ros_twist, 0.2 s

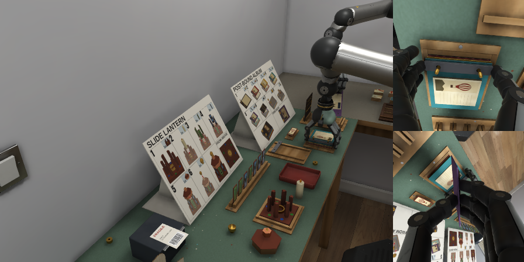R 442 -142 207, -23 44 -87, -78 46 43, 0, tips 0 -9 145, 23 8 147, 0 7 147, -23 6 147. L 441 6 35, -2 1 -100, 100 0 -2, 96, tips 0 58 147, 23 -64 147, 0 -56 148, -23 -64 147. Base. Camera 213 1349 785, 47 -75 -47, -86 -51 -5

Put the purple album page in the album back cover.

right_twist: {linear: {x: 0.002, y: 0.025, z: -0.018}, angular: {x: 0.20, y: 0.22, z: -0.39}}
right_gripper: {position: 0.000}
right_thumb: {thumb_x: 0.000, thumb_y: 0.000, thumb_z: 0.000}
right_index: {index_x: 0.000, index_y: 0.000, index_z: 0.000}
right_middle: {middle_x: 0.000, middle_y: 0.000, middle_z: 0.000}
right_ring: {ring_x: 0.000, ring_y: 0.000, ring_z: 0.000}
left_twist: {linear: {x: 0.000, y: 0.000, z: 0.000}, angular: {x: 0.00, y: 0.00, z: 0.00}}
left_gripper: {position: 0.082}
left_thumb: {thumb_x: 0.000, thumb_y: 0.017, thumb_z: -0.004}
left_index: {index_x: 0.000, index_y: 0.000, index_z: 0.000}
left_middle: {middle_x: 0.000, middle_y: -0.022, middle_z: -0.004}
left_ring: {ring_x: 0.000, ring_y: 0.000, ring_z: 0.000}
cmd_vel: {linear: {x: 0.000, y: 0.000}, angular: {z: 0.00}}
